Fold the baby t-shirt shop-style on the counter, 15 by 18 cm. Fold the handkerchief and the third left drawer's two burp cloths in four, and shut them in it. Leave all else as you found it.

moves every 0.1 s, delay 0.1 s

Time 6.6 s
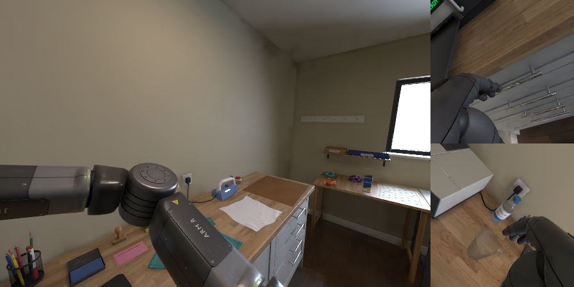C508 R381566293500600500414501550096t515488623i521606624m504606625r487607622l472604602e464536328 L378652199499600500586501450096t515512623i521394624m504394625r487393622l472396602e448630132 E440508

R500490501e500487500 L500490501e502484499
R501495501 L501495501e501492498
hold
hold
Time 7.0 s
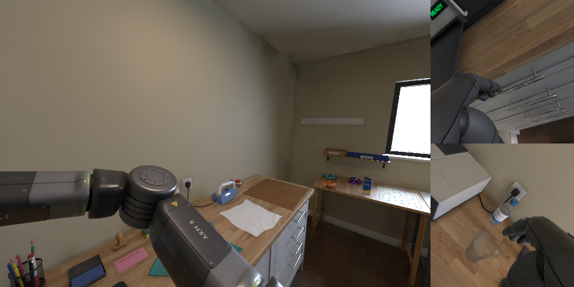C508 R380569293500600500414500550096t515488623i521606624m504606625r487607622l472604602e464537328 L377655199500600500586500450096t515512623i521394624m504394625r487393622l472396602e448630131 E440508

hold
hold
R501498501
hold
R500500499499500500500
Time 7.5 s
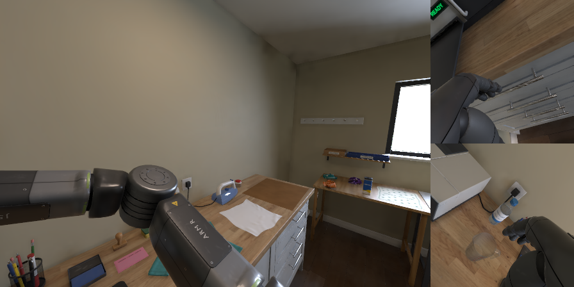C508 R380568294500600500414500550096t515488623i521606624m504606625r487607622l472604602e464536328 L377654199500600500586500450096t515512623i521394624m504394625r487393622l472396602e448630131 E440508

R500503496496501500500
R498507491492502500500
R497510487487502501500
R495513483483503500500e497511502
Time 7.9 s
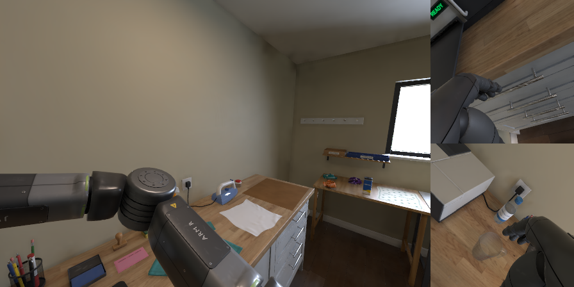C508 R379571290500599490415505552096t515488623i521606624m504606625r487607622l472604602e463539329 L377654199500600500586500450096t515512623i521394624m504394625r487393622l472396602e448630131 E440508

R495516479479505500500e496512502
R494517474475507499500e495516502
R493517470471508498500e494522503
R493515467467510496500e493525502 L501499500
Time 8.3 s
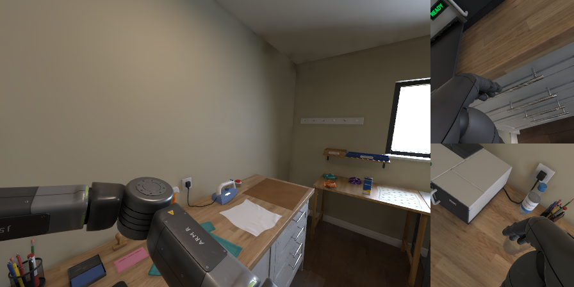C508 R376577280499593463418521554096t515488623i521606624m504606625r487607622l472604602e461543329 L377654199500600500586500450096t515512623i521394624m504394625r487393622l472396602e448630131 E440508

R493513464462513495500e494527503
R492509463458515492500e496528503
R492503464454517489500e495533502
R492495465451519486500e497535502
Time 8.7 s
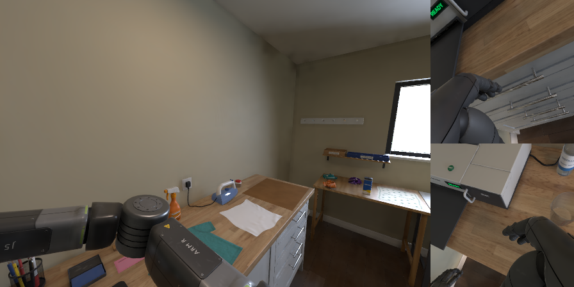C508 R372581264495561421432556547096t515488623i521606624m504606625r487607622l472604602e459554330 L377654199500600500586500450096t515512623i521394624m504394625r487393622l472396602e448630131 E440508

R492486468447520483500e498534502
R492476475444520479500e499535501
R492465484442519476500e501534501
R493459494440517473500e504533502
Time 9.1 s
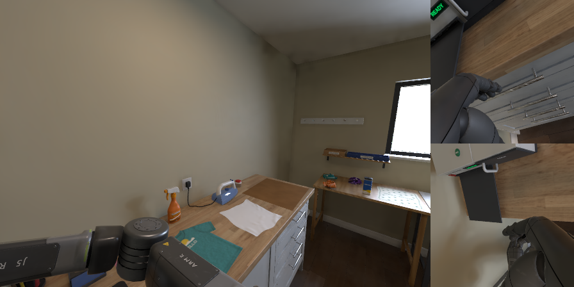C508 R367569250473486405464593497096t515488623i521606624m504606625r487607622l472604602e458571331 L377654199500600500586500450096t515512623i521394624m504394625r487393622l472396602e448630131 E440508

R495453505440514472500e506530503
R497448515440510471500e507529502
R499448525441506470500e507526502
R500450533440503470500e508524502
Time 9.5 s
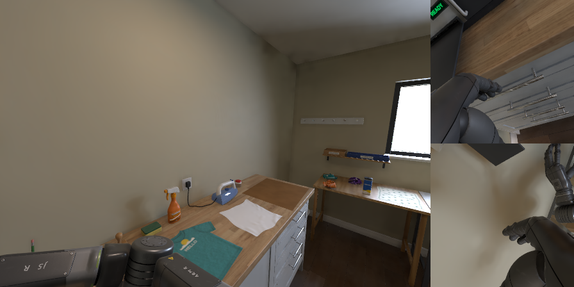C508 R364548256443438446494569428096t515488623i521606624m504606625r487607622l472604602e461582332 L377654199500600500586500450096t515512623i521394624m504394625r487393622l472396602e448630131 E440508

R501455540441500469500
R502461546441496469500
R503470550441493468500
R504480550442490469500
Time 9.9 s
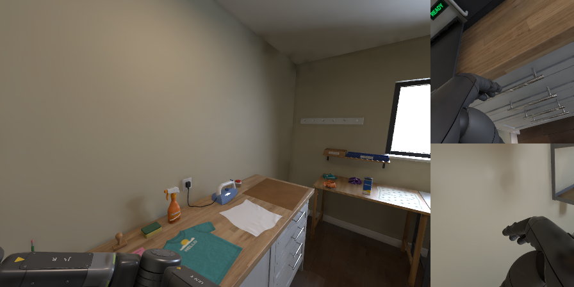C508 R362534276416446494512492401096t515488623i521606624m504606625r487607622l472604602e465591333 L377654199500600500586500450096t515512623i521394624m504394625r487393622l472396602e448630131 E440508

R506487549441487468500
R507496545442484469500
R509503540444482469500
R512509534445480470500e514521501
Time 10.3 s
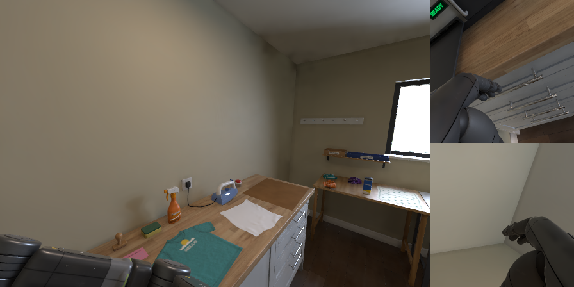C508 R363534294401490501508419442096t515488623i521606624m504606625r487607622l472604602e470599334 L377654199500600500586500450096t515512623i521394624m504394625r487393622l472396602e448630131 E440508

R515511527447478471500
R518514520448476472500
R523514515449475472500e515520499
R527515509453475473500e516520499
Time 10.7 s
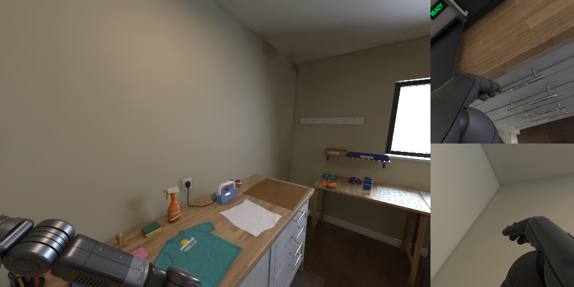C508 R370540301408518465478403509096t515488623i521606624m504606625r487607622l472604602e476606334 L377654199500600500586500450096t515512623i521394624m504394625r487393622l472396602e448630131 E440508

R532517506456475473500e519519501
R538521505461476471500e524517504
R545528505469478470500e530516507
R548537507482484470500e536514510
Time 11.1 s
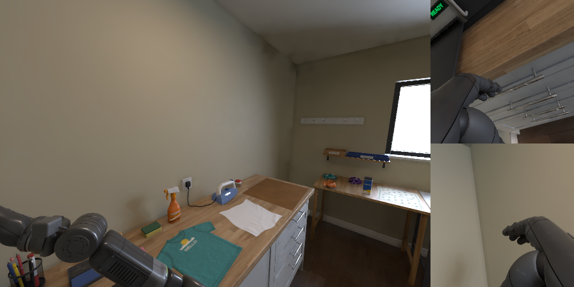C508 R386549302434520427435437542096t515488623i521606624m504606625r487607622l472604602e486614336 L377654199500600500586500450096t515512623i521394624m504394625r487393622l472396602e448630131 E440508

R547547510496491471500e540510513
R544554515509498473500e542504515
R542559520518503474500e544500515
R541559526524506476500e543496515
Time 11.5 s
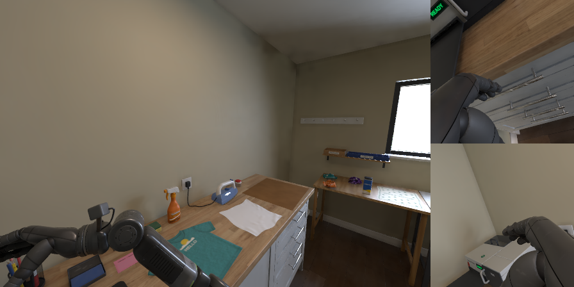C508 R404571307450545426414464536096t515488623i521606624m504606625r487607622l472604602e502617341 L377654199500600500586500450096t515512623i521394624m504394625r487393622l472396602e447630131 E440508

R541558531528507476500e542492515
R542554534529507477500e539490513
R542546534528507478500e536487512
R543539534526507479500e533486510
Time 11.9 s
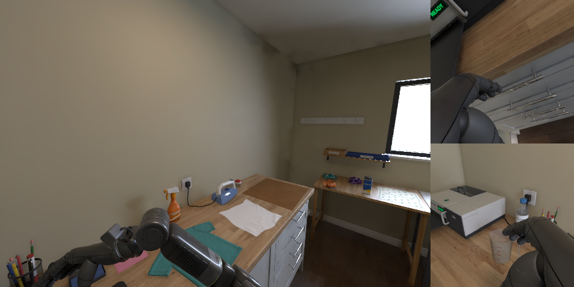C508 R422594321465582455409480535096t515488623i521606624m504606625r487607622l472604602e518614346 L377654199500600500586500450096t515512623i521394624m504394625r487393622l472396602e447630131 E440508

R541531531523506481500e529486508
R539525529521505482500e525486507
R536518525518505484500e521487506
R532513521515505486500e517488505
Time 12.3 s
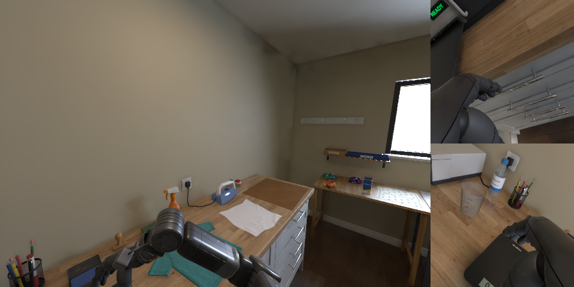C508 R439606334484597483408492539096t515488623i521606624m504606625r487607622l472604602e529608348 L377654199500600500586500450096t515512623i521394624m504394625r487393622l472396602e447630131 E440508

R527509517513504488500e514489504
R521506514510503490500e511491503
R516504510507502492500e508493502
R510502507505501495500e504496501
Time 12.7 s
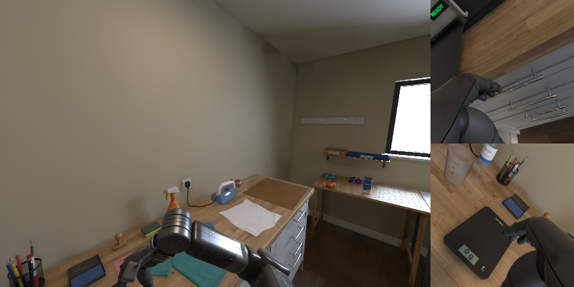C508 R449609340498600497409499542096t515488623i521606624m504606625r487607622l472604602e534605349 L377654199500600500586500450096t515512623i521394624m504394625r487393622l472396602e447630131 E440508

R505501503e502498500
R501500501501500499500
hold
hold
